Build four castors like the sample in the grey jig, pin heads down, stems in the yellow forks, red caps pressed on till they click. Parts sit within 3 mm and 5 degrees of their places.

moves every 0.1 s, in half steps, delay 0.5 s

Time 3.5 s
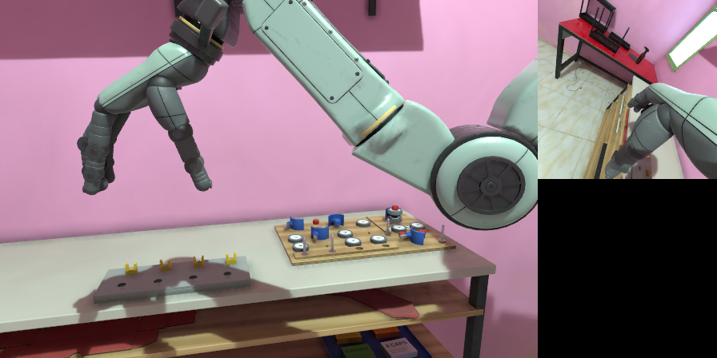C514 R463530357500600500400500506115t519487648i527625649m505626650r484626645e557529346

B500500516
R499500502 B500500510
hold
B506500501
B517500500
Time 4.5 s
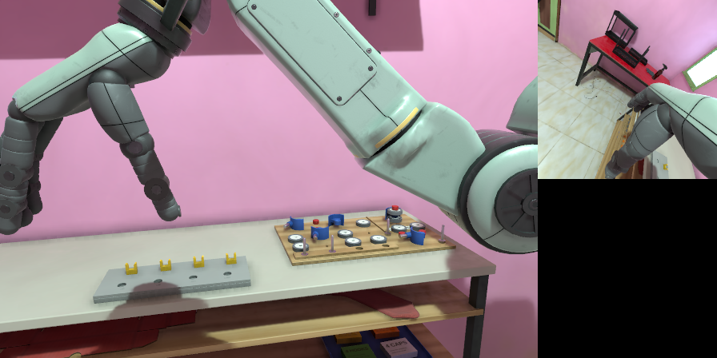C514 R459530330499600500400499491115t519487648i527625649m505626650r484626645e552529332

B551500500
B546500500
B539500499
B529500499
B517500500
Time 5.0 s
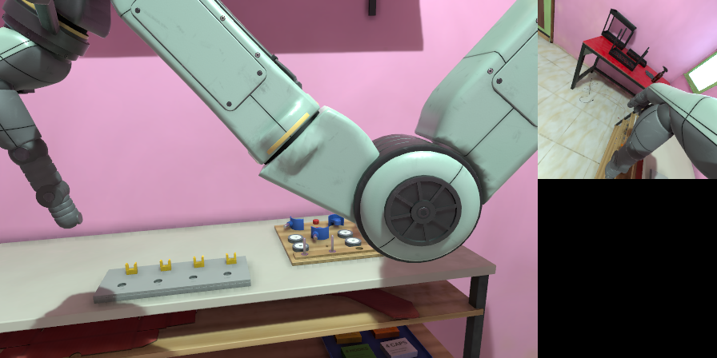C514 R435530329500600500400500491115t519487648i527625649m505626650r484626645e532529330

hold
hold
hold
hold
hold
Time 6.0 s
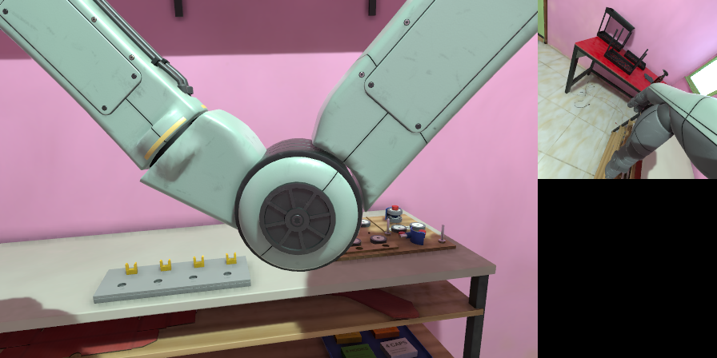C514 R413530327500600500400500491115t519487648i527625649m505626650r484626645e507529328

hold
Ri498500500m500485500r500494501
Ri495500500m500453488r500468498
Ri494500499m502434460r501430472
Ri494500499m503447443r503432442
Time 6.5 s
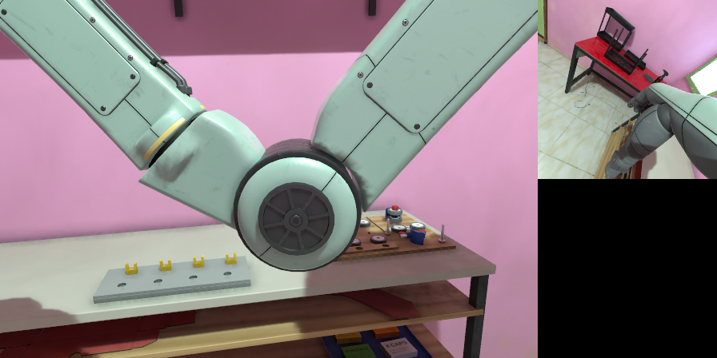C514 R413530327500600500400500491115t519487648i527625649m505626650r484626645e507529328

Rm503475455r506462442
Rr503490467
Rm500499494r500498491
Rr500500494
Rt500501500i500494502
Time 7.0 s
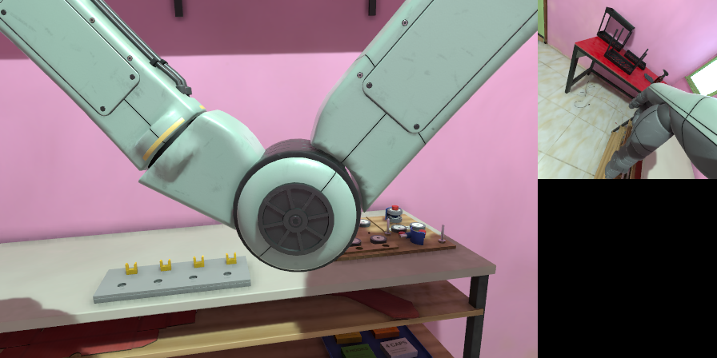C514 R413530327500600500400500491089t519487648i522624649m506566624r480569631e507529328

R506502508500502500500t500504501i500489502
R516506517500504500500t500507501i500487501
R532512535500508500500t500509501i500488500
R550516554499512502500t500511500i500490500
R566524571499518502500t500511500i500490498
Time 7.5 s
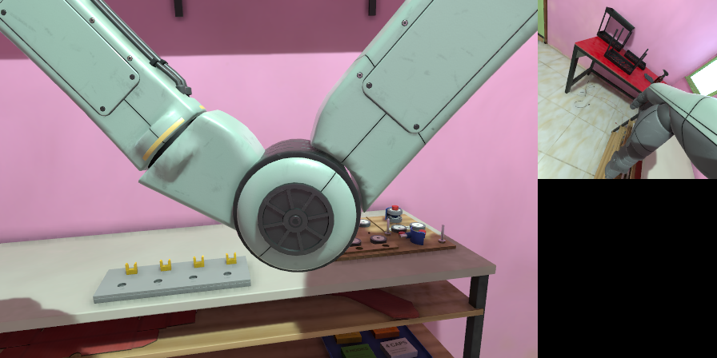C514 R413530327500600500400500491082t520487647i519625648m508553590r487548582e507529328

R578528582500522500500t499511500i500489492
R584530588500526500500t500510499i501490486
R584532590501528502500t500510494i502491483
R584532590502530501500t501511486i502491488
R584532590502532501500t502511482i502491495
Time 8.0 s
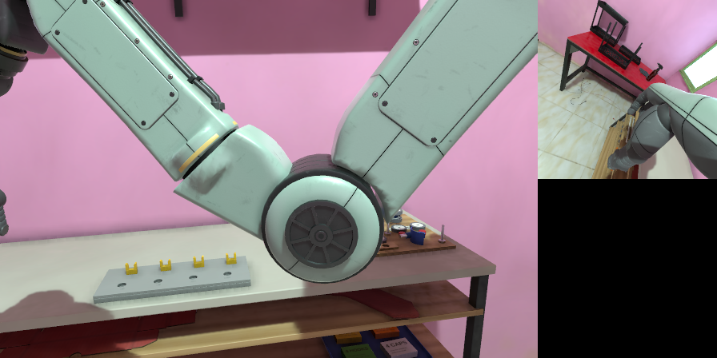C514 R421533336499600500400499499060t520500649i519606650m508553590r487549580e513533331

R584532590502534501500t502509486i502490499
R584530590502534501500t501508493i501489500
R582530590502536501500t500509498i500495500
R582532590502536501500t500508499i500495500
R584532590504534501500t500506500
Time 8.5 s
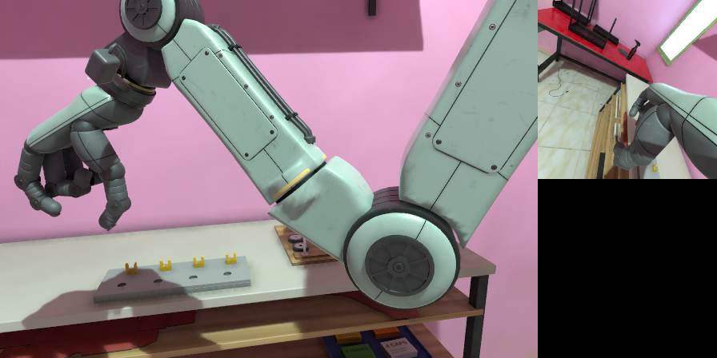C514 R447543363496600501404496528031t521520636i522587630m508553590r487549580e537545336

R583532592504536501500t500506500
R584532590504536501500t500499499i500497499
R582532590504534501500t501508496i502489495m500500497r500500497
R582532590504532501500t501500500i500501500m500500499r499500500
R584534590504532501500t500502501i499503501m500500501r500500501
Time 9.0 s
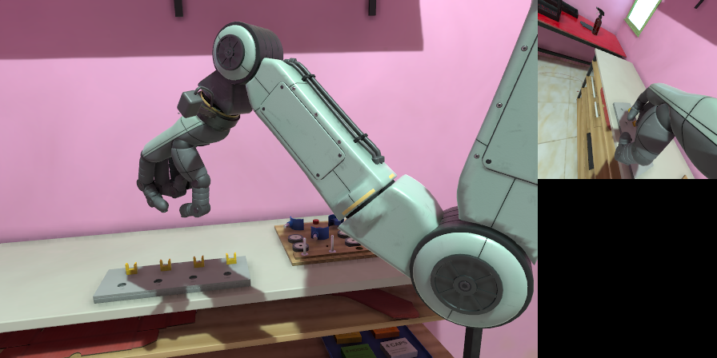C514 R470551388495600503418494558013t522532629i523576631m508552590r487549580e554550334

R581536592504530499500m500500502
R582540590502528499500t500501501
R580544589504526499500t500501500
R579548587504522499500
R572554579502514499500
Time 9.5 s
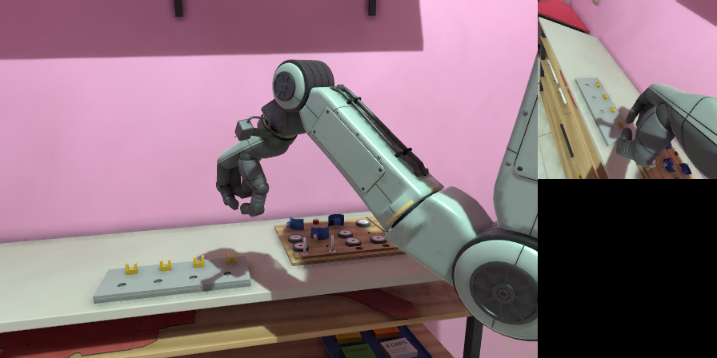C514 R490559411494600506438492578006t523537628i524571629m508552588r486548579e562551332

R564556571502508499500
R545550551
R525540529
R511528513
R503518505
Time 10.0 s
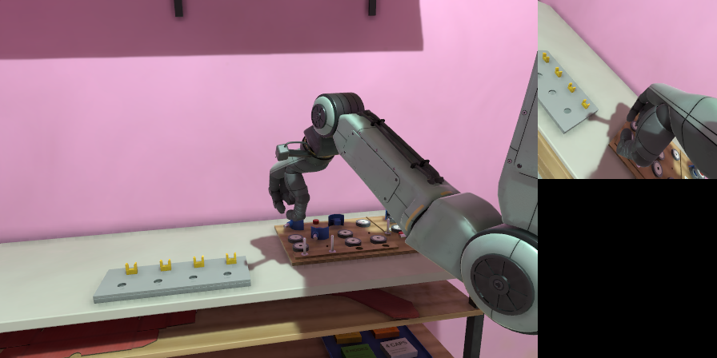C514 R514573437495600508459491591007t522537629i524575630m508552590r487549580e566551334

R499508502
R500504500
hold
hold
hold
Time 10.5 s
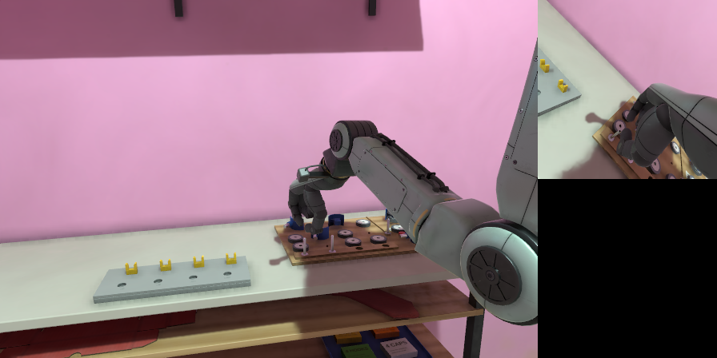C514 R521582445496599509460490591007t522537629i524575630m508552590r487549580e567551335

R498510499
R499520498
R501534498
R500542500
R500538500
R501530498
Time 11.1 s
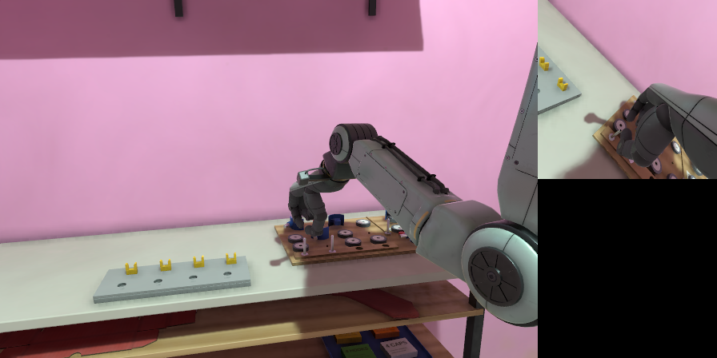C514 R521583445496599510460490591007t522537629i524575630m508552590r487549580e567551335

R501520498
R500510500
hold
R500500500
hold
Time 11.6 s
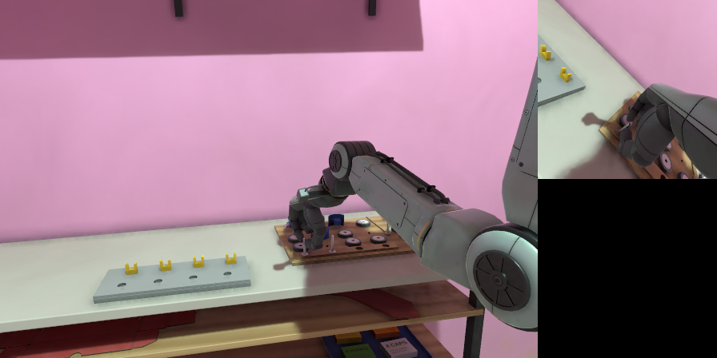C514 R521592445496599509460490591007t522537629i524575630m508552590r487549580e568551333

hold
Rt500501500i500499500
Rt500504500i501496500
hold
Rt500504500i501496500
Rt500503500i500496500
Rt500503500i500496500
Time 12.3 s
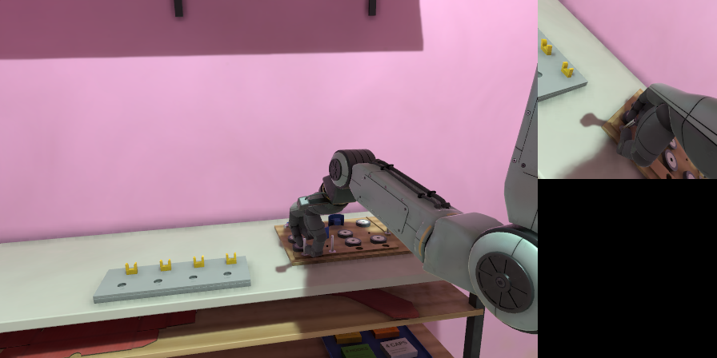C514 R521595445496599510460490591007t522537629i524575630m508552590r487549580e568551333

Rt500503500i500496500
Rt500504500i500495500
Rt500501500
Rt500501499i500499499m500500499r500500499
Rt500501498m500500497r500500497
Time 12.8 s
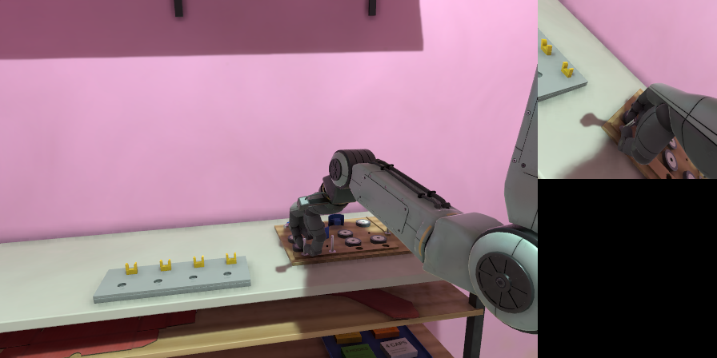C514 R521595445496599510460490591000t522543629i525568630m508552590r487549580e568551333

R500496500t500504498i500498498m500499496r500500496
R500488500t500503499i500497499m500500496
R498478499m500500496r500500497
R490470497
R464464488500496500500m500500498r500501498
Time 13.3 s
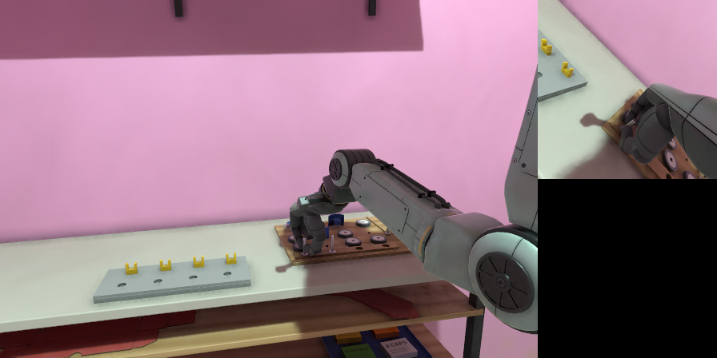C514 R521595445496599510460490591000t522544629i525566630m508552589r487549579e568551333

R433460480500492500500
R404472473500488500500
R383484467500482500500
R377494464499476502500
R375498463499474502500
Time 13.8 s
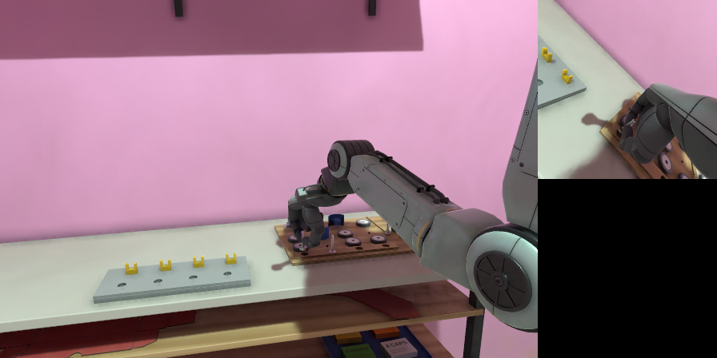C514 R517588443496599510459489590000t522544629i525566631m508552583r487549574e567551334

R377500464498474501500
R377500466499472502500
R375500465499470502500
R375500463499472502500
R375500463499472502500
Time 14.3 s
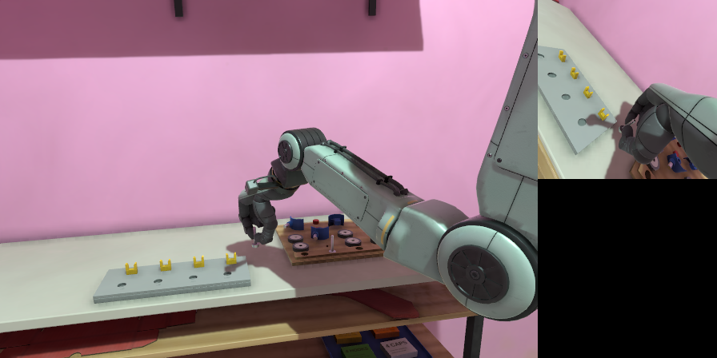C514 R486584434495599509443490582000t522544629i525566631m508552583r487550574e559550339

R377502464499474502500
R383506467499478502500
R392514470499482502500
R421522477499488502500
R452528487
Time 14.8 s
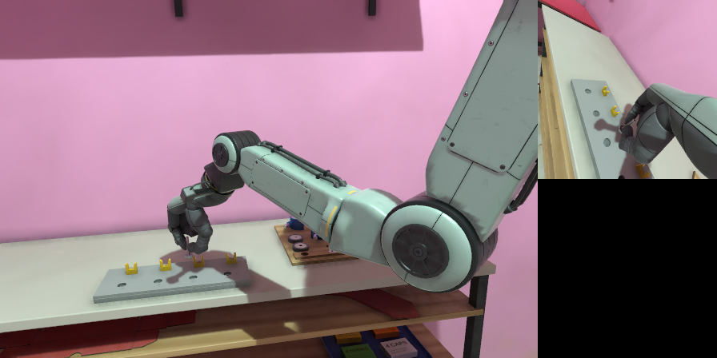C514 R452584424493600507424490564000t522544629i525566631m508552583r487550574e544545347

R479524494501498502500
R496516499
R502510501499500502500
hold
hold
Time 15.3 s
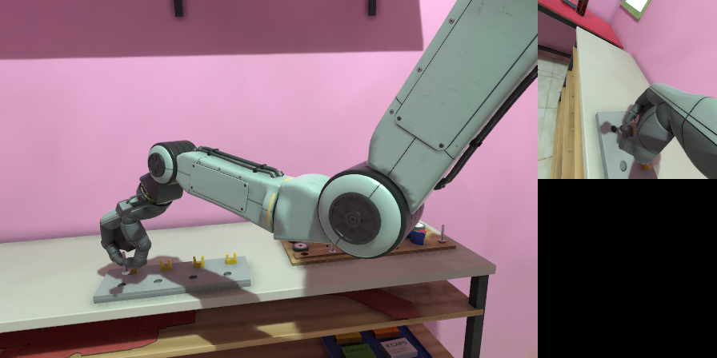C514 R427589416492600505415491553000t522544629i525566631m508552583r487550574e529538352

hold
hold
hold
hold
R500506500
R502512501502500501500
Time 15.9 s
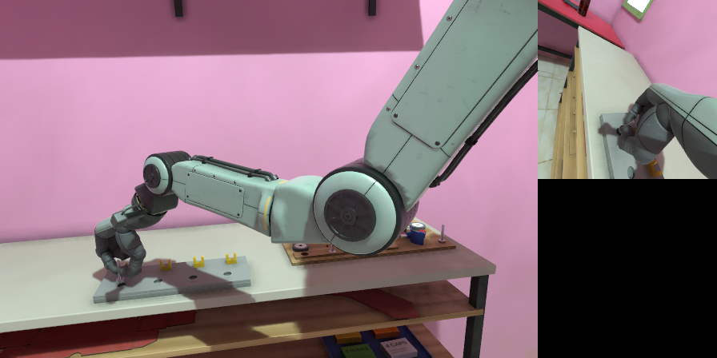C514 R426591416491599505415490552000t522544629i525566631m508552583r487550574e529538352

R502512501
R501510498
R500508500
R500508500
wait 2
Rt501502499i500498499
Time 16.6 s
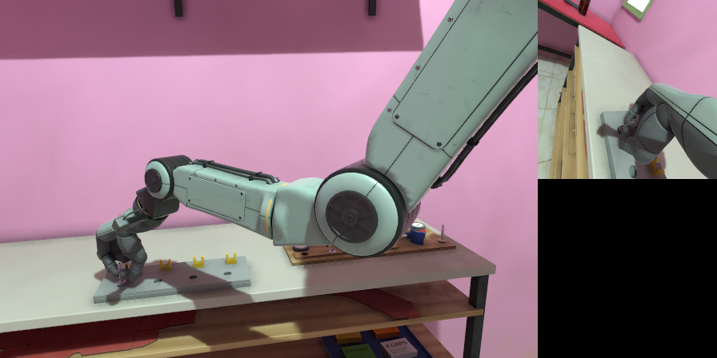C514 R426593416491599506415489552000t522544629i525566631m508552583r487550574e530538351

Rt500501500i500499500
Rt500499500i500501500
hold
Rt500499500i500501500
Rt500499500i500501500
Rt500496500i499503500
Rt500493500i499508500m500500502r500500502
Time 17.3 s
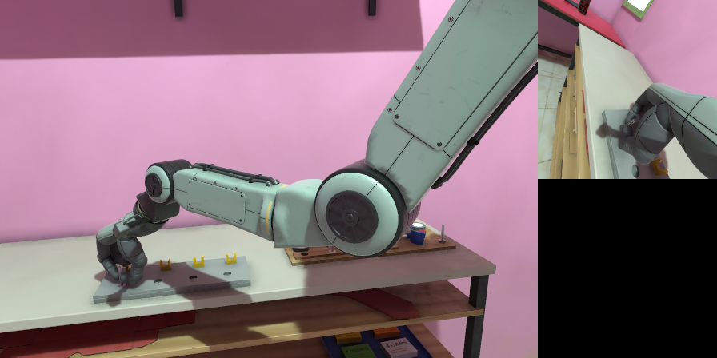C514 R426594416491599506415489552000t522544629i525566631m508552583r487550574e530538351

Rt500495500m500500503r500499504
Rm500499504r500499504
Rm500500503r500499503
Rm500500503r500500502
R500498500
R500488500m500501502r500500501
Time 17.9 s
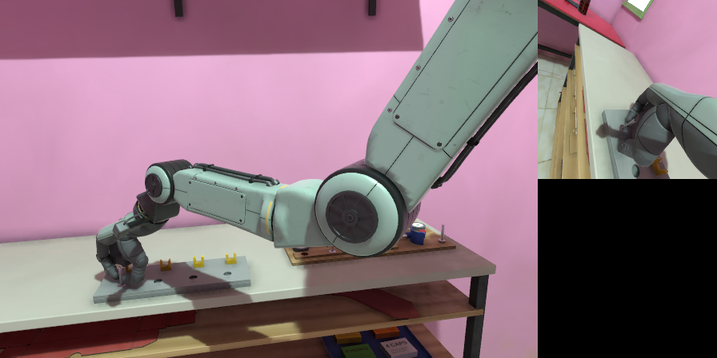C514 R426594416491599506415489552004t522538629i524572631m508552584r487549575e530538351

R502472501
R514452504
R533438509
R568446518500508500500
R599462526498516499500
R614482530499520498500
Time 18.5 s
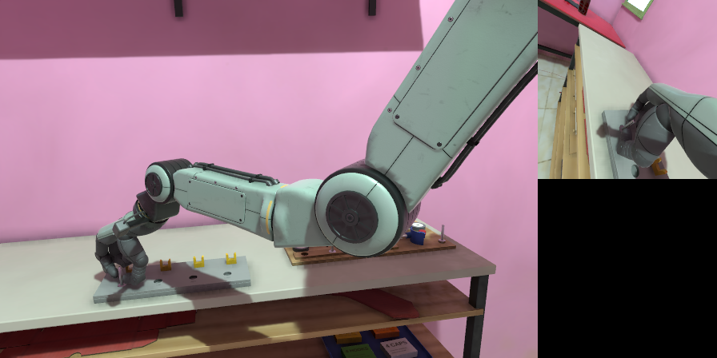C514 R426593416491599506415489552007t522537629i524575631m508552589r487549579e530538351

R617494533501522498500
R619500533500526500500
R622502532498528499500
R620502532499528498500
R620502532499530498500
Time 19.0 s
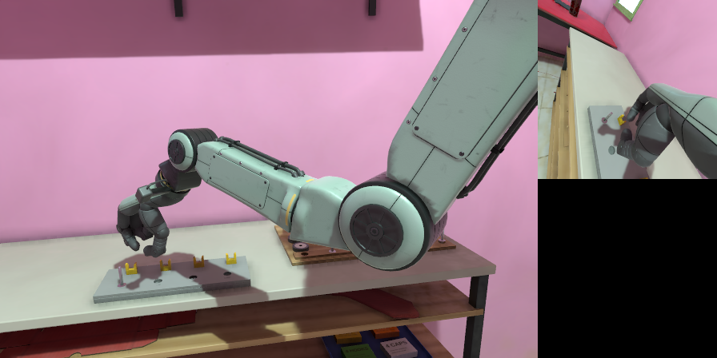C514 R443579421491599507420489559008t522537629i524575631m508553589r487548580e542544348

R620502532501530498500
R622502532501530498500
R621502534499530498500
R619502533499530498500
R619502533501528498500
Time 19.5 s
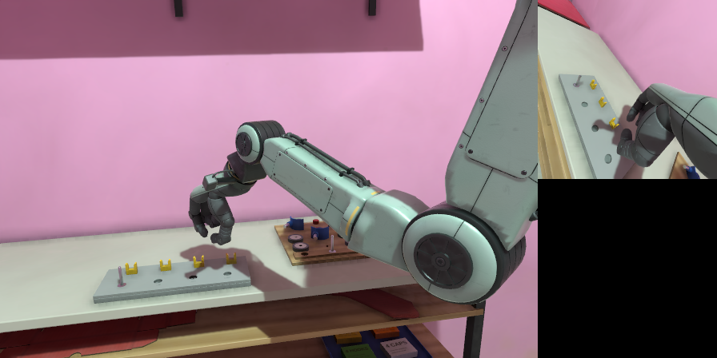C514 R476579430493599508437489577008t522537629i524575631m508553589r487548580e557549340

R618502531501524498500
R612506529501522498500
R601510526501518498500
R575516520501512498500
R550520515501506498500
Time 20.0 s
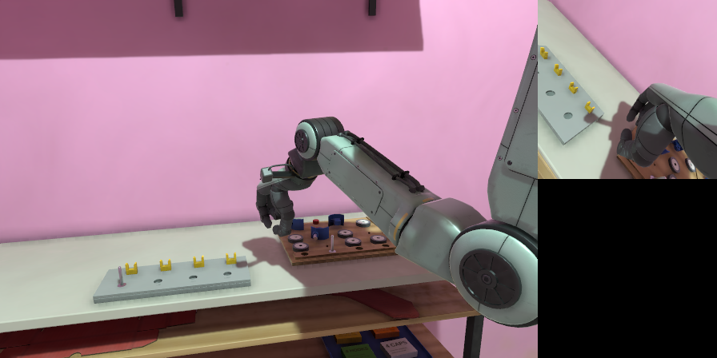C514 R509579439495599509461489591008t522537629i524575631m508553589r487548580e566551334

R525518509
R510512503501502498500
R502508499
R500504500
hold
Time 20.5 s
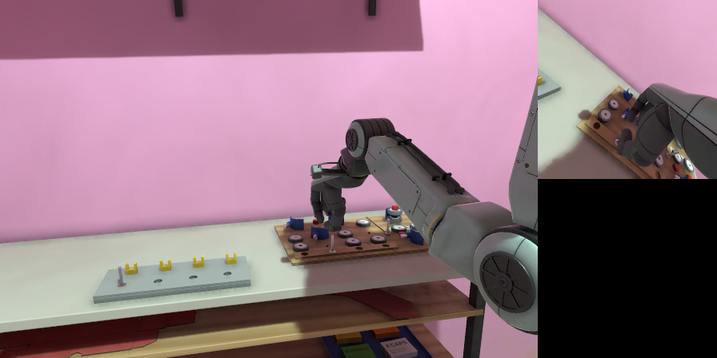C514 R535582446497599510475490596008t522537629i524575631m508553589r487548580e569551332

R500500500
hold
hold
R500514500
R500528500
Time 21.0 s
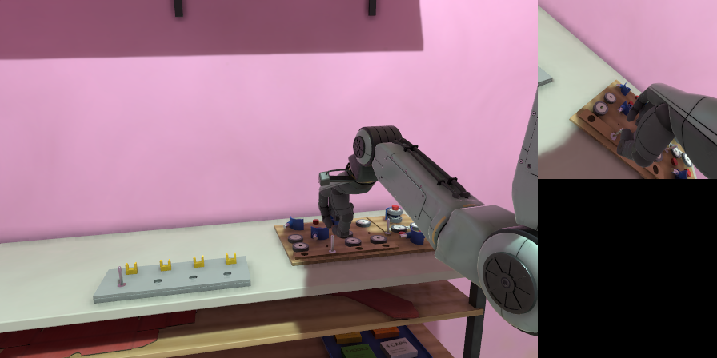C514 R537584447498599510476490597008t522537629i524575631m508553589r487548580e569551332

R500538500
R501542498
R501532498
R500518500
hold
hold
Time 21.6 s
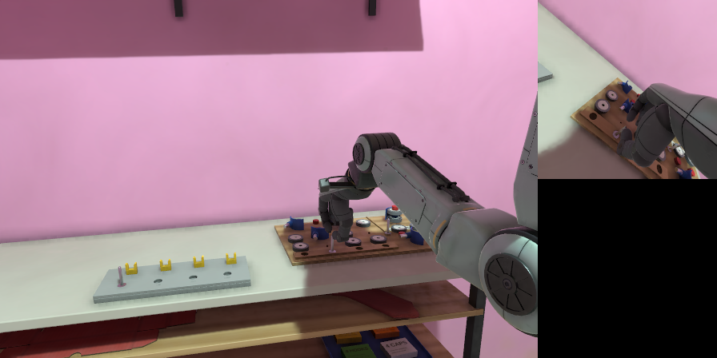C514 R537588447498599510476490597008t522537629i524575631m508553589r487548580e569552331

R500500500
hold
Rt500501500i500498500
Rt500505500i500495500
hold
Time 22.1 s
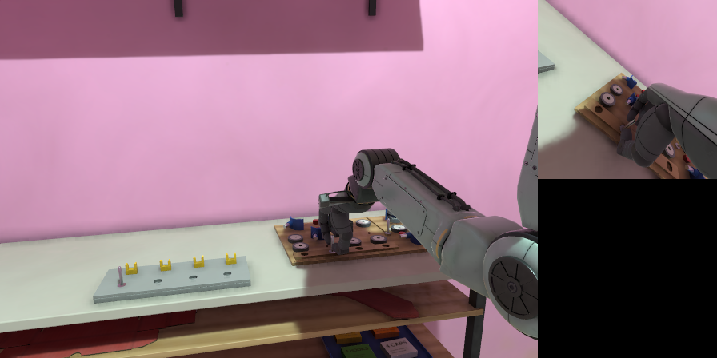C514 R537595447498599510476490597008t522537629i524575631m508553589r487548580e570552330

Ri501495500
Rt501502500i501494500
Rt501503500
Rt500503500i500494500
Rt500504500
Rt500501499i500498499
Ri500498498m500500497r500500497
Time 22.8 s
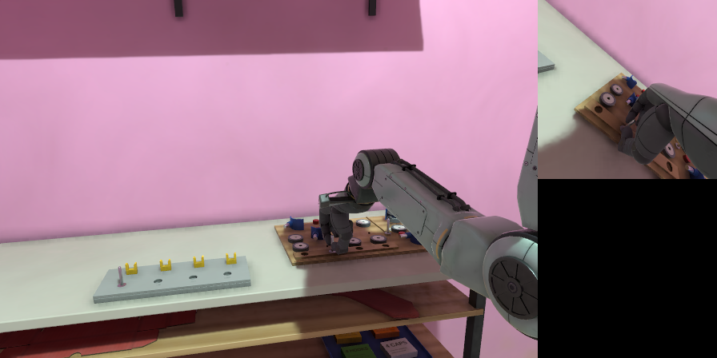C514 R537595447498599510476490597000t522542629i525568631m508553589r487548580e570552330

R500500500m500499496r500500496
R500494500t501503498i501497498
R500488500m500500496r500501497
R498480499
R488472497
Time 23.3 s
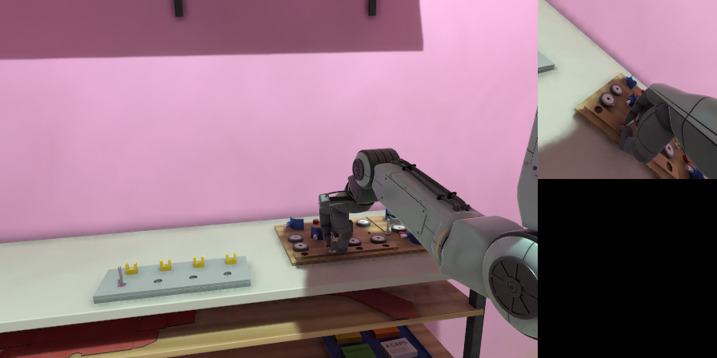C514 R537595447498599510476490597000t522543629i525565631m508553589r487548579e570552330

R462470488500496500500
R431470480500492500500
R404480471500484500500
R387490466500478500500
R379496464498474501500
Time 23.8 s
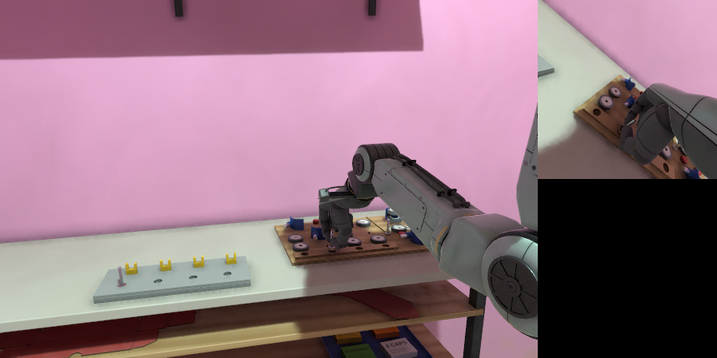C514 R537591447498599510476489597000t523544628i525565631m508553583r487549574e570552330

R379498466498470501500
R379500466499468502500
R379502464499468502500
R377500464499468502500
R377500464499468502500
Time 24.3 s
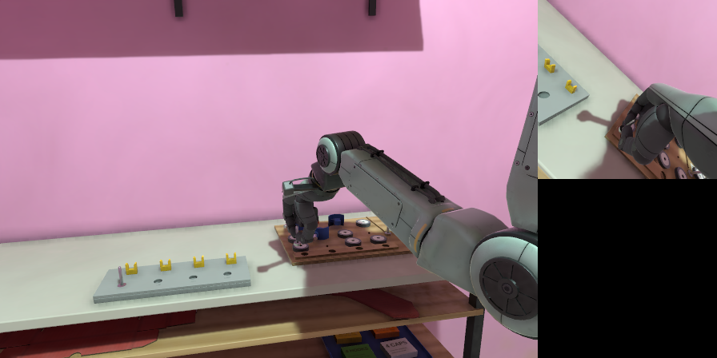C514 R513586440497599510464489593000t523544628i525565631m508553583r487549574e567551331

R377500466499468502500
R379500466499470502500
R384504468499474502500
R397510469499480502500
R422516475499486502500
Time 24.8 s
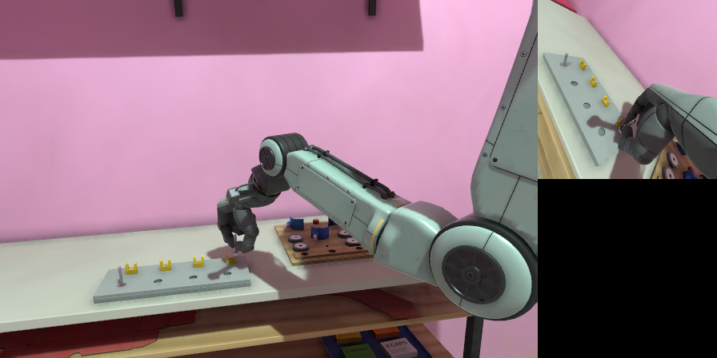C514 R476586428494599508436490576000t523544628i525565631m508553583r487549574e557549339

R448518484499492502500
R475516493
R492514498
R498508501
R499504502499500502500
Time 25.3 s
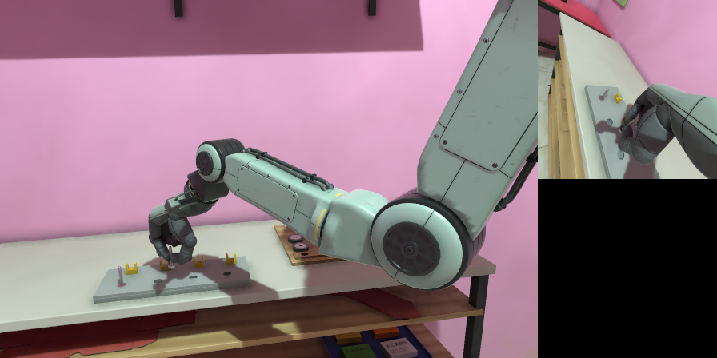C514 R447588420493600507421491560000t523544628i525565631m508553583r487549574e543545346

hold
hold
hold
hold
hold
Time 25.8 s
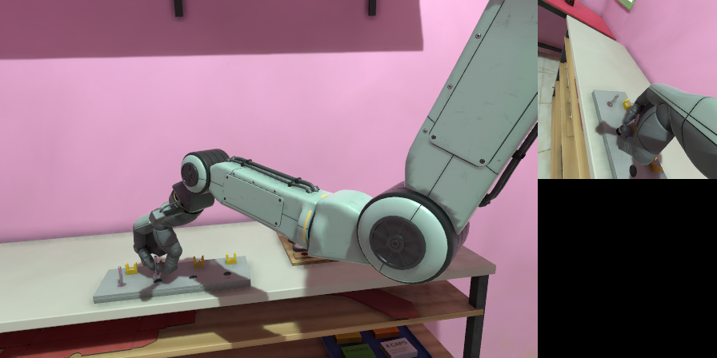C514 R443591419492599506420490559000t523544628i525565631m508553583r487549574e541544347

R501506498502500499500
R501512498504500499500
R500512500
R500510500502500501500
R500508500
R500508500
hold
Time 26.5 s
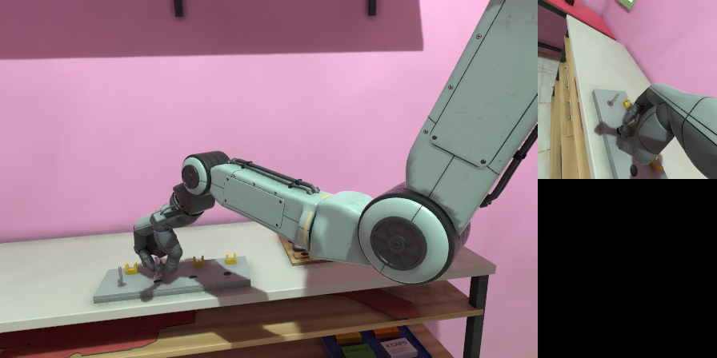C514 R444592419492599507420489559000t523544628i525565631m508553583r487549574e541544346

R500502500
hold
hold
Rt500502500i500498499m500500499r500500499
Rt500501500i500499500m500500499
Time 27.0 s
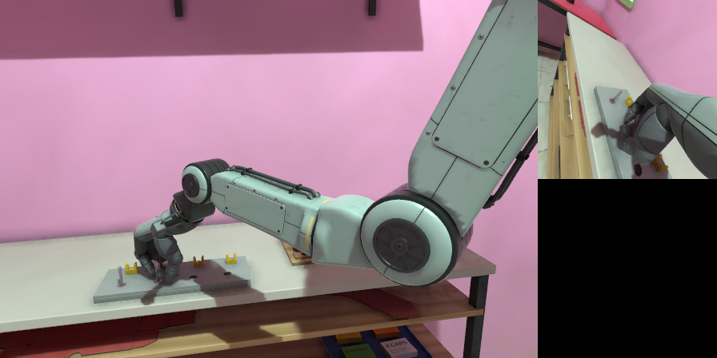C514 R443595419492599508420488559000t523544628i525565631m508553583r487549574e542544346

Rt500499500i500501500m500500501r500500501
Rm500500501r500500501
Rt500499500i500501500
Rt500499500i500501500
Rt500496500i499503500
Rt500493500i499509500m500500502r500500501
Rt500494500m500500504r500499503
Rt500498500m500499504r500499504
R500496500t500501500m500500504r500499504
R502486501
R504472501
